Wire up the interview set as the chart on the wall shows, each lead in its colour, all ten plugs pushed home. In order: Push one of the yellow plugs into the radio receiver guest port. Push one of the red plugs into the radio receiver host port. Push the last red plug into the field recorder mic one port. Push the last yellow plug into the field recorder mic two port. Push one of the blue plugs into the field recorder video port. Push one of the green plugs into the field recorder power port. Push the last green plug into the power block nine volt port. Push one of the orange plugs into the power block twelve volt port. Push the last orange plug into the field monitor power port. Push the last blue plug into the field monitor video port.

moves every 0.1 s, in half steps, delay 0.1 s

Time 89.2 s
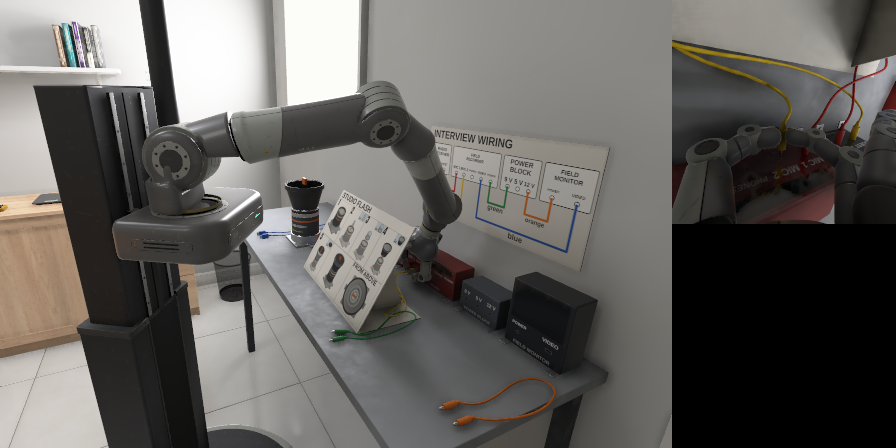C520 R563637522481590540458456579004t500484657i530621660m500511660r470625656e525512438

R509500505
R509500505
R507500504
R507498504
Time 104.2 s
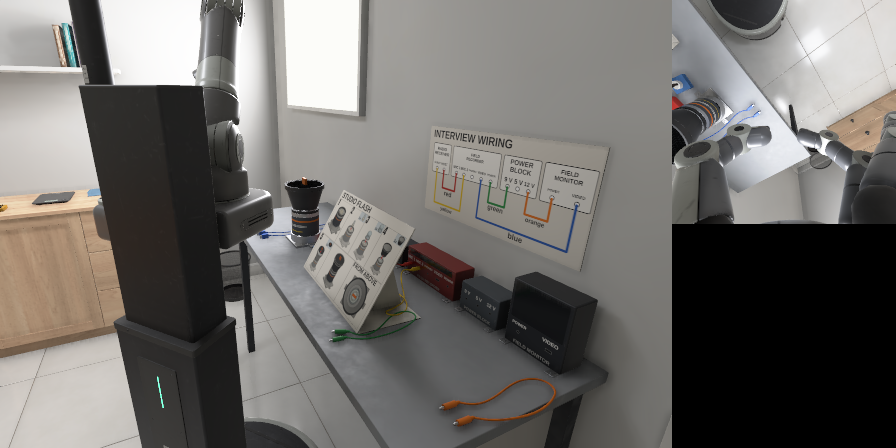C520 R392562600499600501405499531030t500472658i530625657m500526660r470625657e431456517

R513532512503562500500
R513534512501564501500
R513536512503564500500
R513538512501564499500
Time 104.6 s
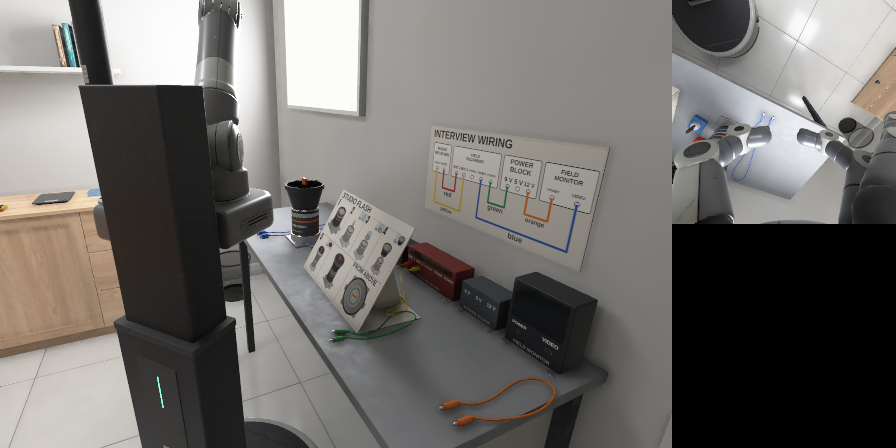C520 R395569603500600502431499572030t500472658i530625657m500526660r470625657e428458519

R512536511501564499500
R511536512503562500500
R513536512503562500500
R512536511503564500500
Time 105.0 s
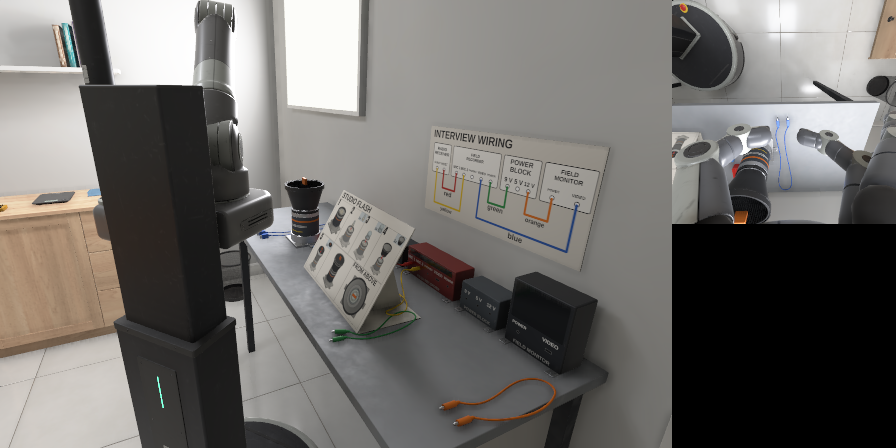C520 R398578606502600502474498597030t500472658i530625657m500526660r470625657e424462523

R512536511501564499500
R511536512501564499500
R511536512501564499500
R512536511501562499500
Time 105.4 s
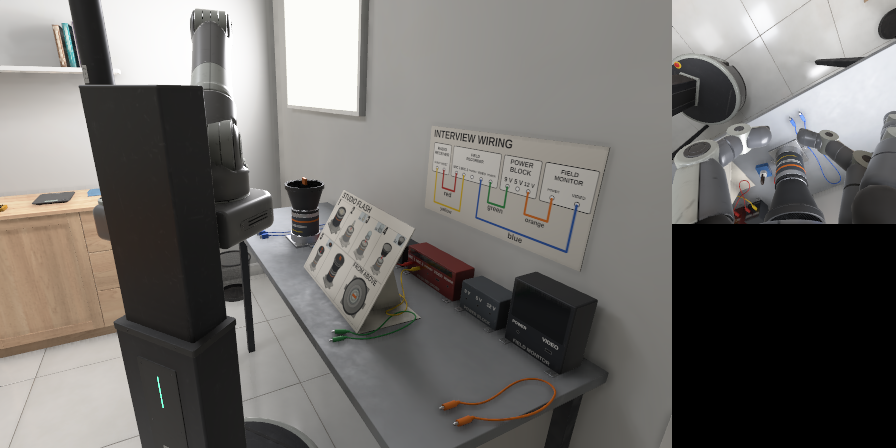C520 R400586609504600501524498597030t500472658i530625657m500526660r470625657e420467526

R510536509501562499500
R511536512501564499500
R513536512501564499500
R515536513501562499500
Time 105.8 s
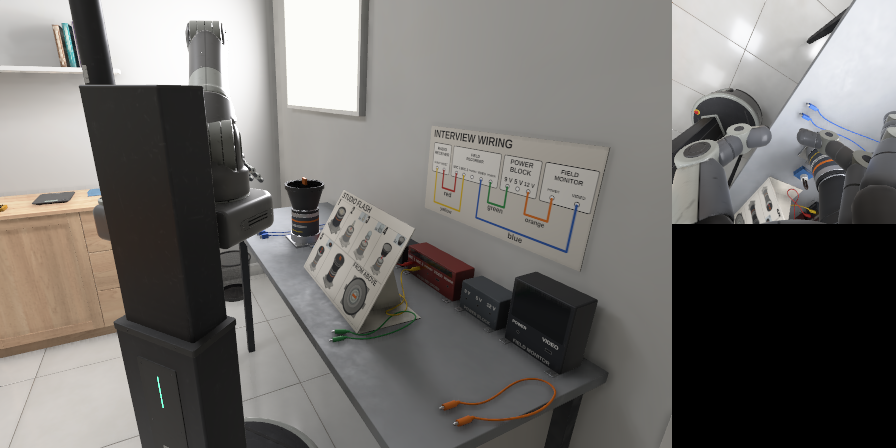C520 R403594611505600499568497573030t500472658i530625657m500526660r470625657e415473530

R515536511501562499500
R516536512500564497500
R518536513500564497500
R519538515500562500500
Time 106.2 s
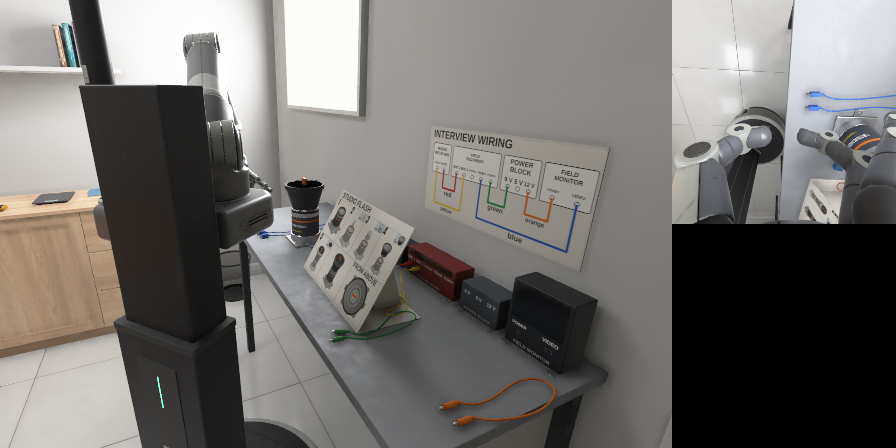C520 R407602614506600496595496532030t500472658i530625657m500526660r470625657e411481535

R523538516500562500500
R526538516499564499500
R528540514499564499500
R532540515500562497500
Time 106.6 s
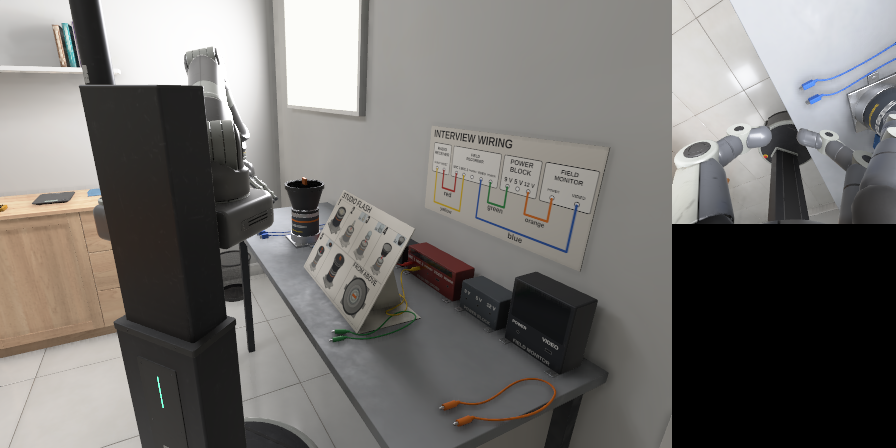C520 R412611617504600492598495482030t500472658i530625657m500526660r470625657e411490540

R536542519500562500500
R539544519500564500500
R542548519499564499500
R542550519499560501500
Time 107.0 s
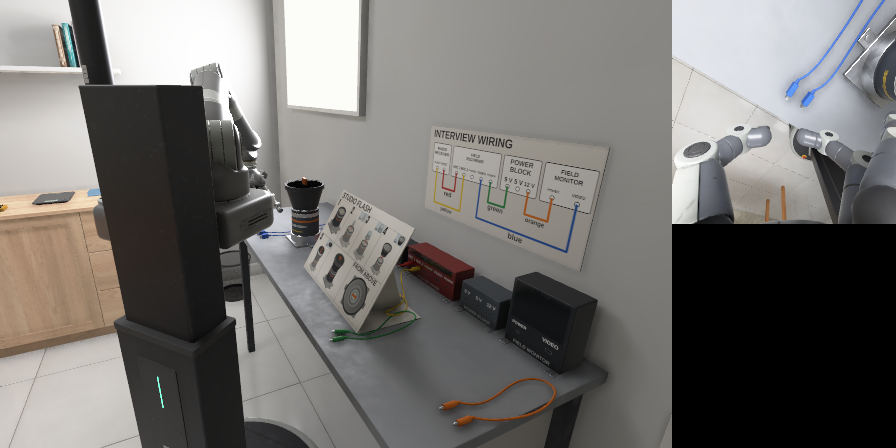C520 R420621621500599490577493437030t500472658i530625657m500526660r470625657e413501545

R541554521499554501500
R536554517500546500500
R526548510500530500500
R514538505501516501500
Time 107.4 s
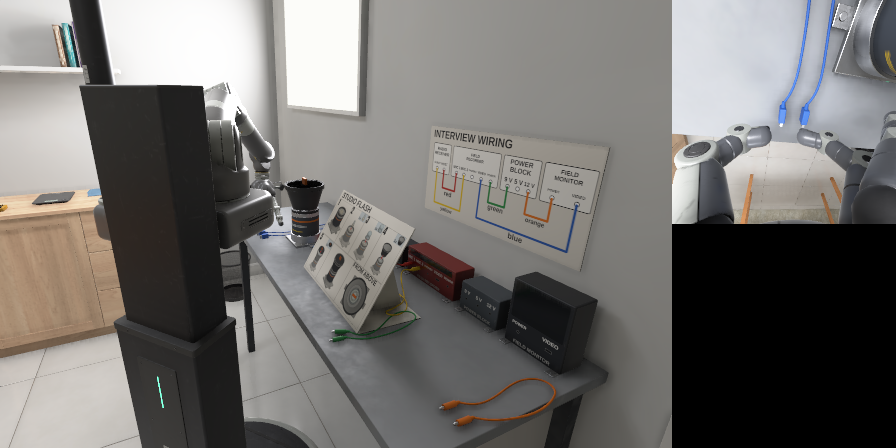C520 R428633625496599489547492412030t500472658i530625657m500526660r470625657e418514550

R507522504503508500500
hold
hold
R499498499
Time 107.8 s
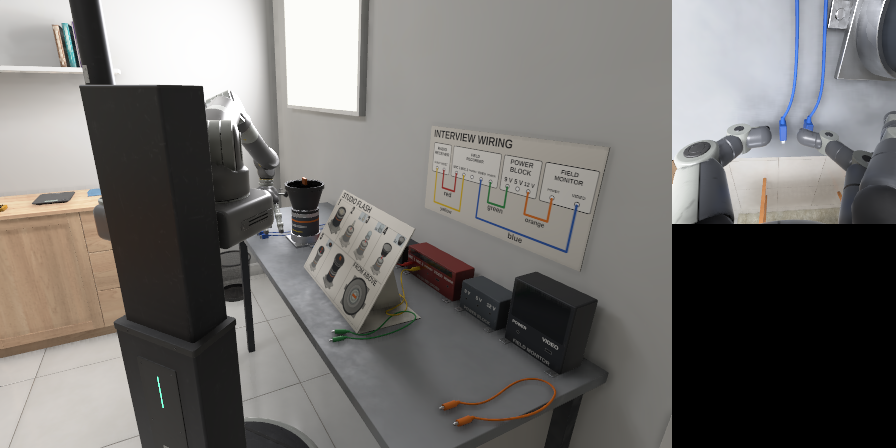C520 R429637626495599490543493410030t500472658i530625657m500526660r470625657e419516550

R499500499500498500500
R486502495503494503500
R475508491504492504500
R480516493504494501500
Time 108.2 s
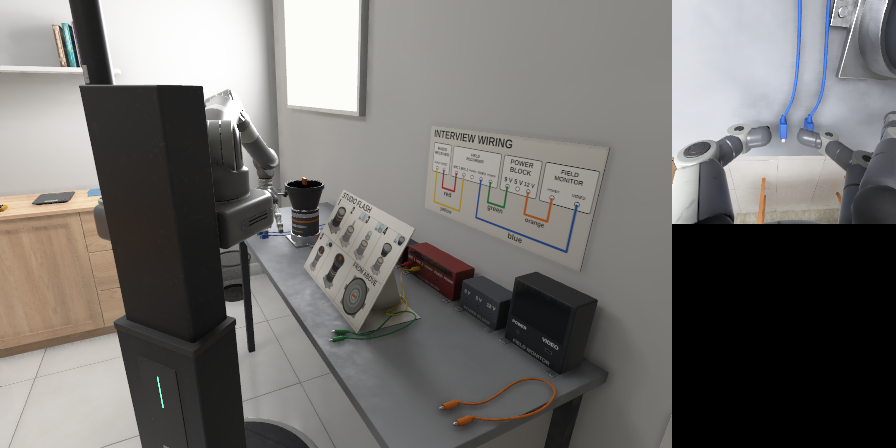C520 R427637625494599491545495411030t500472658i530625657m500526660r470625657e418514550

R490524496503496500500
R490518505501498501500
R491506513
R491500516
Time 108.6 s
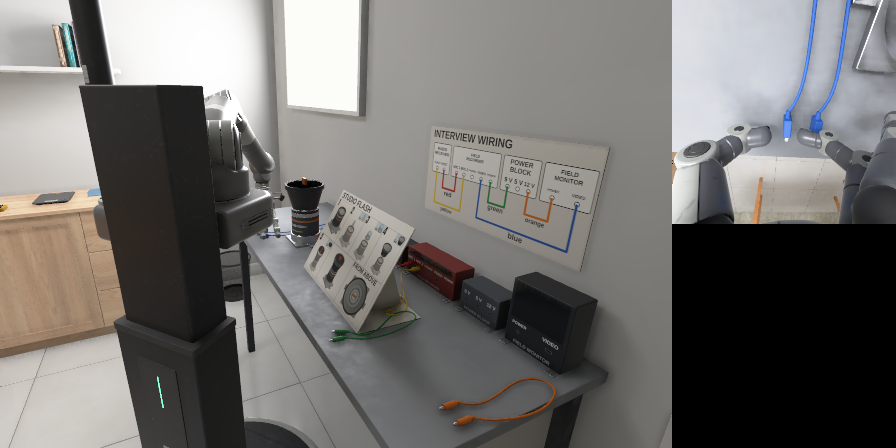C520 R424641626494600493548497412030t500472658i530625657m500526660r470625657e417517550

R490500518
R491502516
R491504516
R492506515
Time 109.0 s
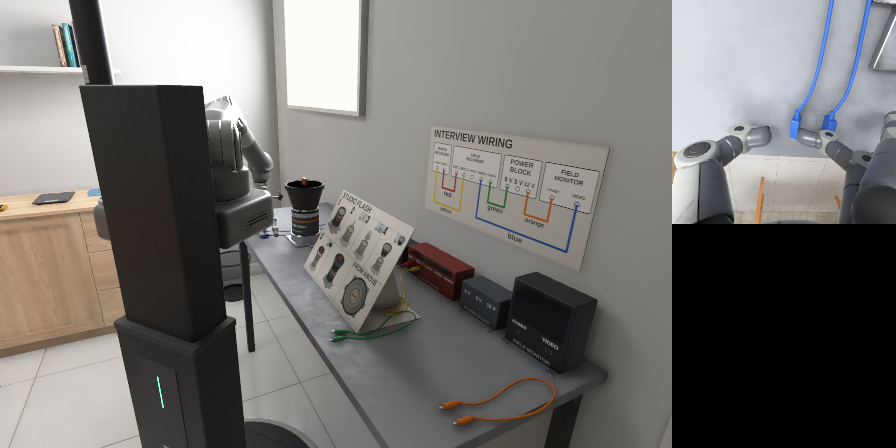C520 R422641629494600493548497412030t500472658i530625657m500526660r470625657e417521551

R494506513
R498502509
hold
R504488496
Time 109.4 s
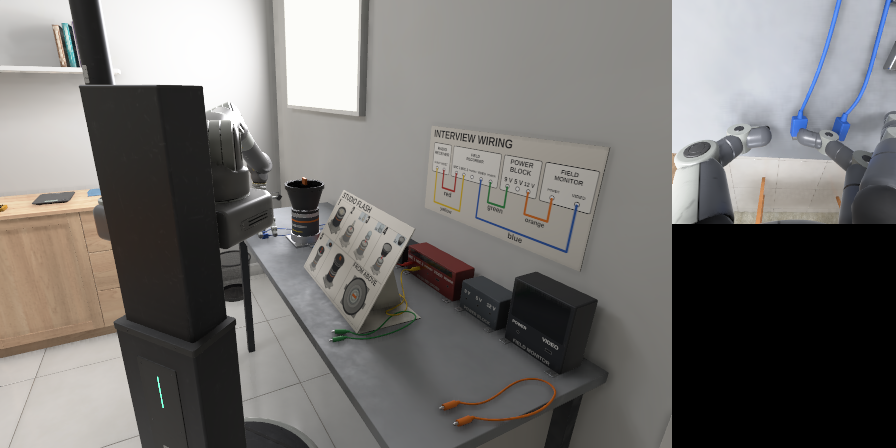C520 R421642632494600493548496412030t500472658i530625657m500526660r470625657e418524551

R508478491
R515474492499500499500
R522478496496500499500
R528486499496500499500
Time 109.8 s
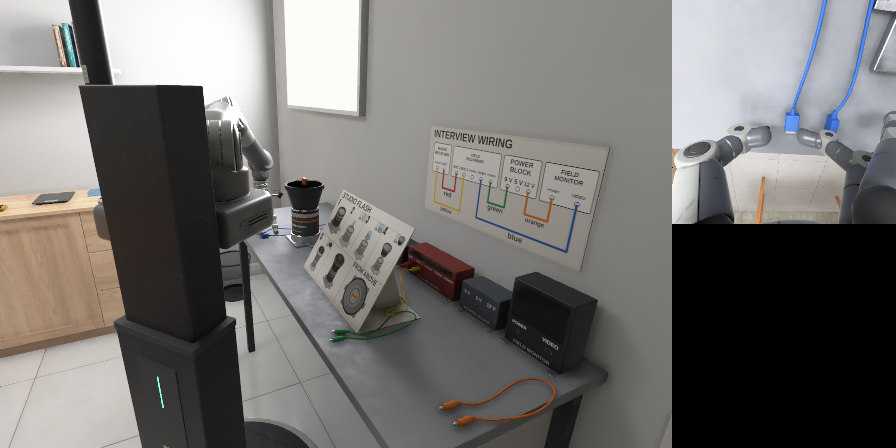C520 R423638630494600492548496412030t500472658i530625657m500526660r470625657e418520551

R528492499497500497500
R515496498497500497500
hold
hold
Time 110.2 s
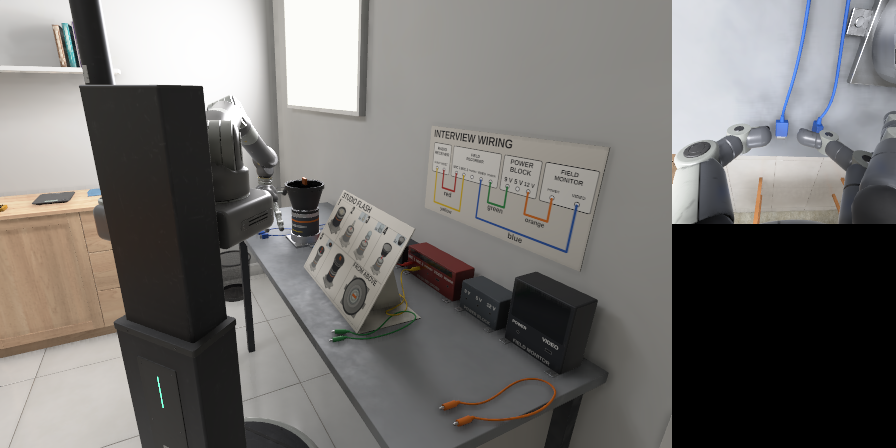C520 R428636630496599490548493412030t500472658i530625657m500526660r470625657e420520551

R500500500
R499500499
R494504497504500493500
R490508496506498487500
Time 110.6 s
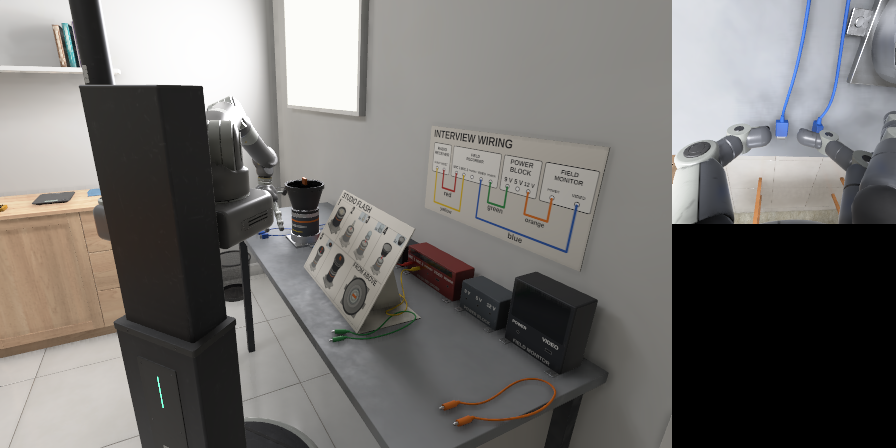C520 R427637630498600491547493412030t500472658i530625657m500526660r470625657e418519551

R488518495505498486500
R491528495505500488500
R496528499504500493500
R499520499
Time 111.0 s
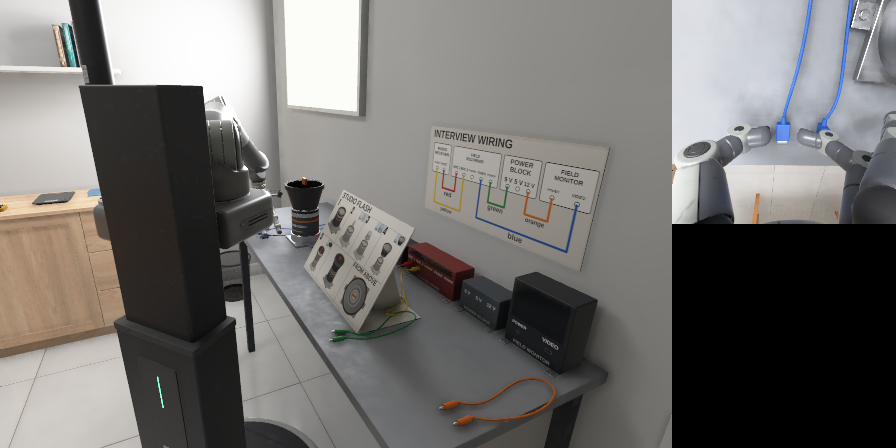C520 R425642629506600494547492412030t500472658i530625657m500526660r470625657e412521549

R499512501
R499504504
R499500507
R497500506
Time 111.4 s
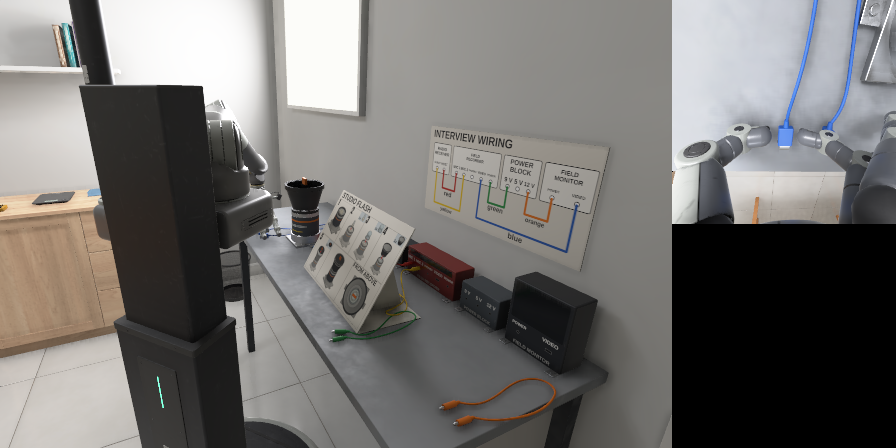C520 R425644630506600494547492412030t500472658i530625657m500526660r470625657e412523550

R497500506
R499500507
R512502508
R523504507
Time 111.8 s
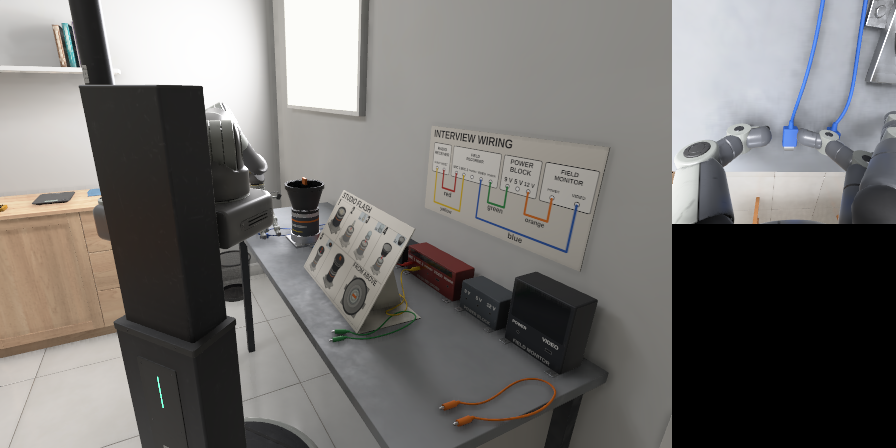C520 R426644631506600494547492412030t500472658i530625657m500526660r470625657e413525550

R517504505
R506504500
hold
hold
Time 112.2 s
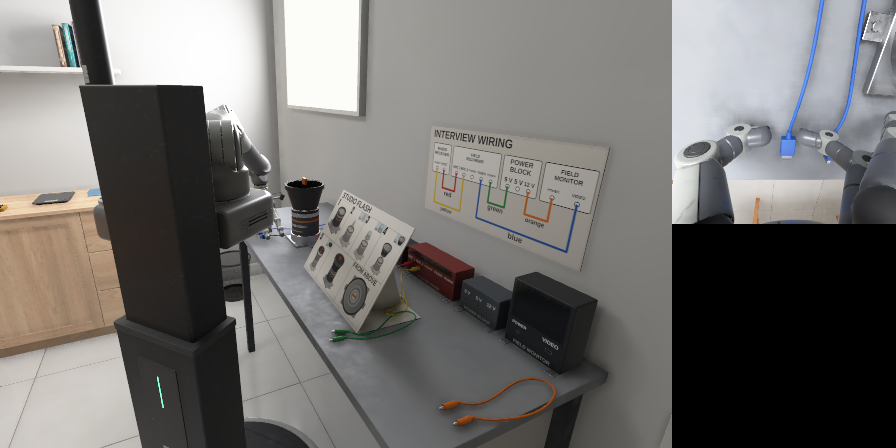C520 R428645632506600494547492412030t500472658i530625657m500526660r470625657e415526550

R500500500
hold
Rt500504500m500496500
hold
Rt500504500m500495500
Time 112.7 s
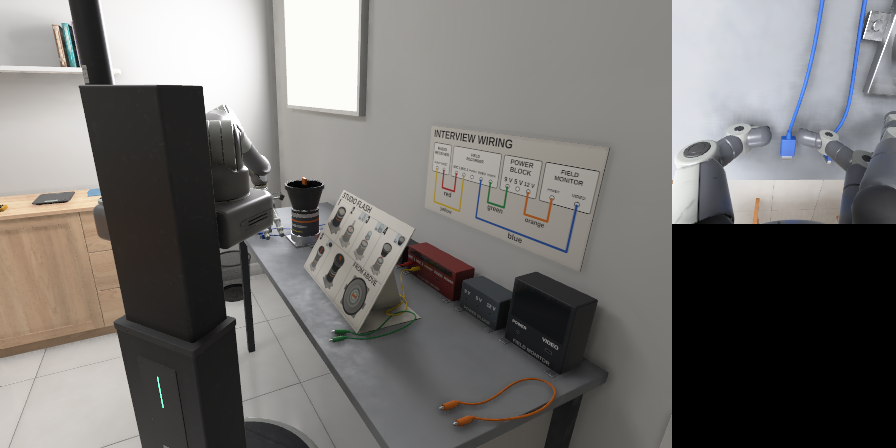C520 R428645632506600494547492412027t500474658i530625657m500524660r470625657e415526550

Rt500503500m500495500
Rt500503500m500496500
Rt500503500m500495500
Rt500503500m500495500
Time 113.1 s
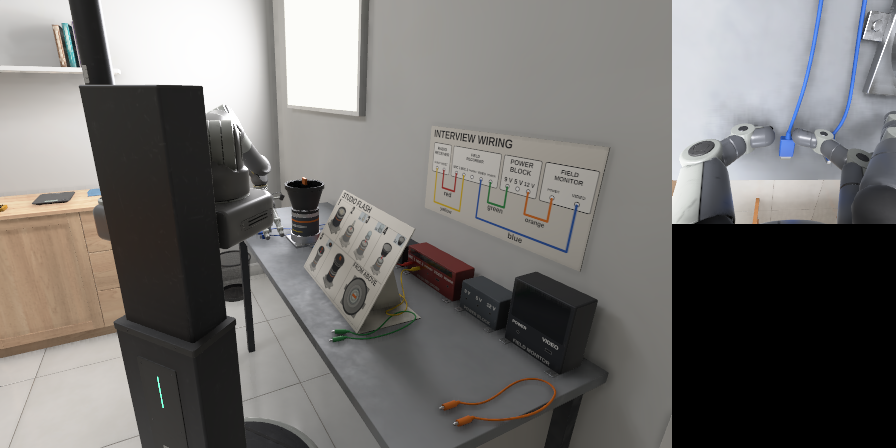C520 R428645632506600494547492412018t500478658i530625657m500519660r470625657e415526550

Rt500504500
Rt500504500m500495500
Rt500504500m500495500
Rt500504500m500495500
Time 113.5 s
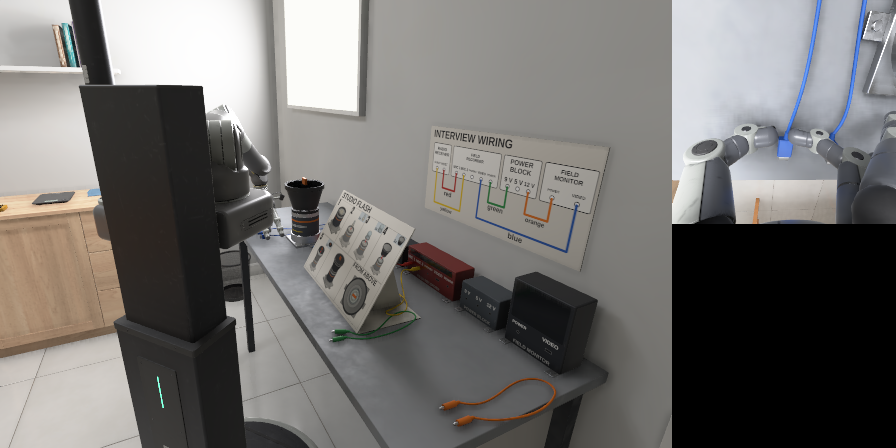C520 R428645632506600494547492412009t500481658i530625657m500514660r470625657e415526550

Rt500504500m500495500
Rt500504499m500495500
Rt500502498i500499501m500496498
Rt500507496i500494505m500489494r500495504
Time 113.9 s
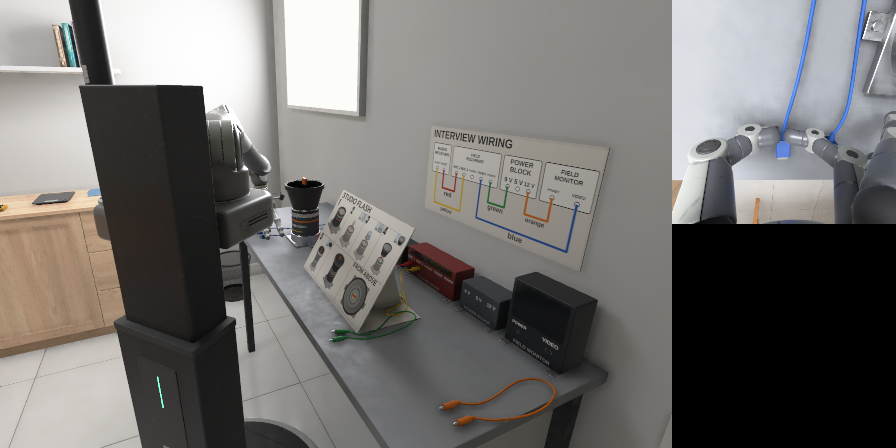C520 R428645632506600494547492412000t500485658i530625657m500509660r470625657e415526550

Rt500510494i500493506m500485490r500493506
Rt500508496i500492506m500488493r500493506
Ri500492506r500492506
R500498500i500492506r500492506
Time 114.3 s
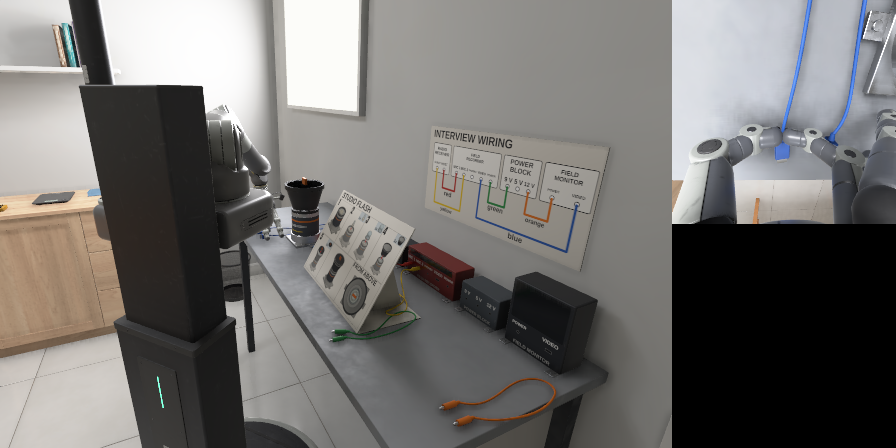C520 R428645632506600494547492412000t500486657i530617663m500508660r470618663e415526550

R500492500i500492505r500492506
R500486500i500492505r500492505
R501478499i500492505r500492505
R500474500i500492505r500492504
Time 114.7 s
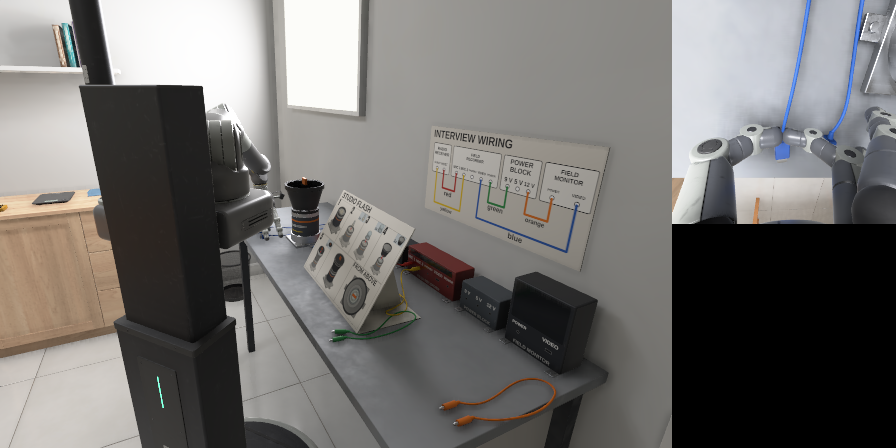C520 R428643632506600494547492412000t500487657i530607670m500508660r470608670e414524550

R500472500i500492505r500492504
R501476499i500492504r500493504
R500480500r500493503
R500488500
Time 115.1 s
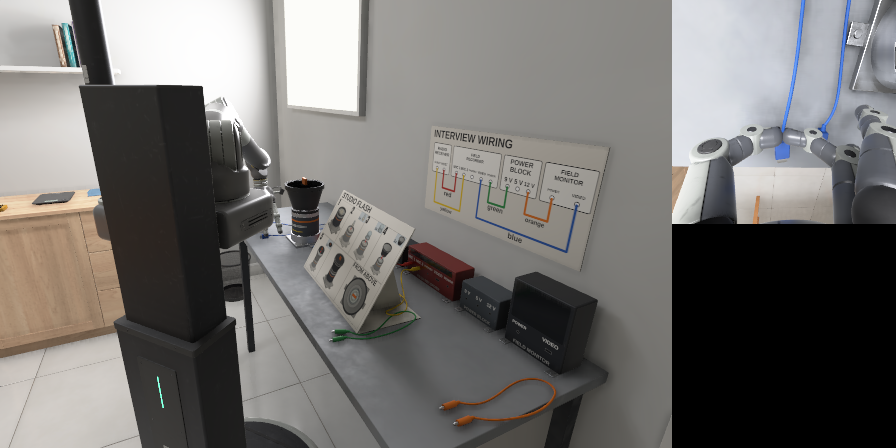C520 R428637632506600495547492412000t500487657i530598675m500508660r470599675e414520550

R500494500i500498501
hold
hold
hold
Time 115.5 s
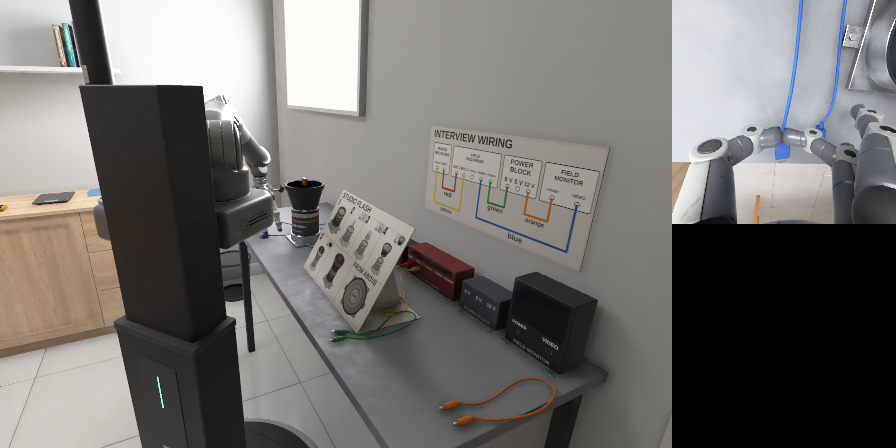C520 R428636632506600494547492412000t500487657i530595676m500508660r470595676e414519550

Ri500516491r500513493
Rr500516491
Ri500516490r500516491
Ri500515489r500515490
Ri500515489r500513491
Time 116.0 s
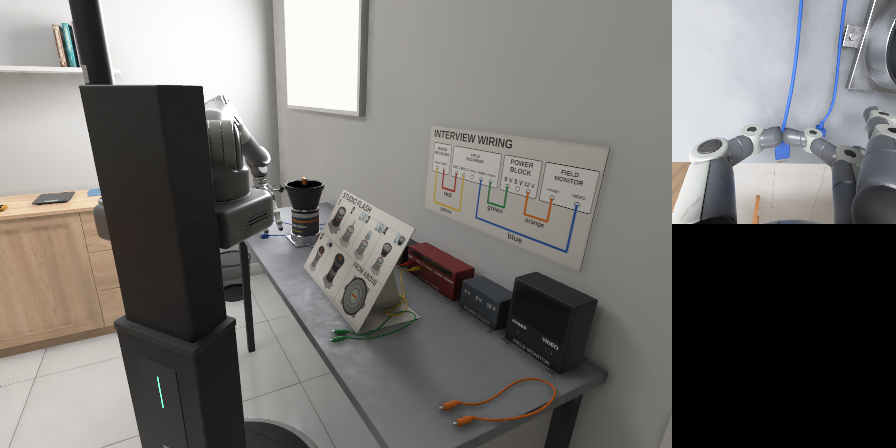C520 R428636632506600494547492412000t500487657i530612667m500508660r470611667e414519550

Rr500511491
Ri500507494r500508493
Rr500505495
hold
